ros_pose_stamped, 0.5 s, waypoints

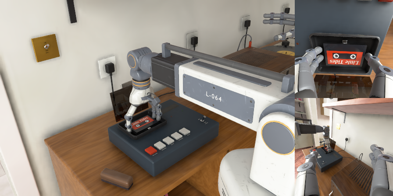R 587 -21 374, 18 98 -11, 97 -16 21, 126, tips 0 -75 146, 12 74 147, -12 74 147. L 486 454 89, 4 2 -100, -58 82 0, 106, tips 0 62 145, 12 -61 146, -12 -61 147. Camera -348 463 630, 88 -3 -47, -6 -100 -5
right_pose: {position: {x: 0.5871, y: -0.0213, z: 0.3739}, orientation: {x: -0.521, y: -0.533, z: -0.555, w: 0.371}}
right_gripper: {position: 0.1261}
right_thumb: {thumb_x: 0.0000, thumb_y: -0.0749, thumb_z: 0.1456}
right_index: {index_x: 0.0115, index_y: 0.0736, index_z: 0.1467}
right_middle: {middle_x: -0.0115, middle_y: 0.0736, middle_z: 0.1467}
left_pose: {position: {x: 0.4855, y: 0.4537, z: 0.0895}, orientation: {x: -0.304, y: 0.953, z: 0.004, w: 0.020}}
left_gripper: {position: 0.1061}
left_thumb: {thumb_x: 0.0000, thumb_y: 0.0621, thumb_z: 0.1453}
left_index: {index_x: 0.0115, index_y: -0.0614, index_z: 0.1461}
left_middle: {middle_x: -0.0115, middle_y: -0.0607, middle_z: 0.1470}

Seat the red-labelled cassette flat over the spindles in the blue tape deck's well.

right_pose: {position: {x: 0.5873, y: -0.0210, z: 0.3739}, orientation: {x: -0.521, y: -0.533, z: -0.554, w: 0.370}}
left_pose: {position: {x: 0.4793, y: 0.4494, z: 0.1502}, orientation: {x: -0.304, y: 0.952, z: 0.012, w: 0.027}}
left_gripper: {position: 0.1073}
left_thumb: {thumb_x: 0.0000, thumb_y: 0.0625, thumb_z: 0.1456}
left_index: {index_x: 0.0115, index_y: -0.0622, index_z: 0.1461}
left_middle: {middle_x: -0.0115, middle_y: -0.0604, middle_z: 0.1469}
